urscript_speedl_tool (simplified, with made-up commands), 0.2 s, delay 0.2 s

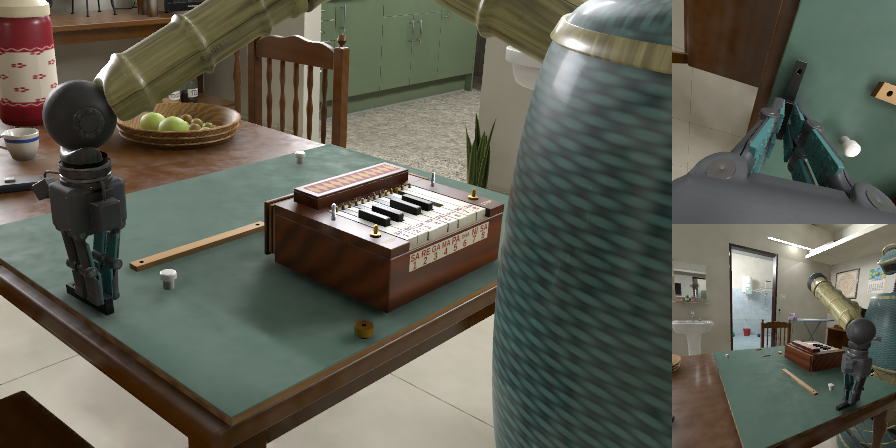R -307 461 933, 0 100 0, 66 0 75, 11. Base. Camera 508, 1 36 93, 100 -3 0

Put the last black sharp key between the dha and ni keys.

speedl(in_tool([-0.009, 0.018, -0.126, 0.00, 0.00, 0.00]), a=5)
rq_move(241)
set_base([0.000, 0.000, 0.00])
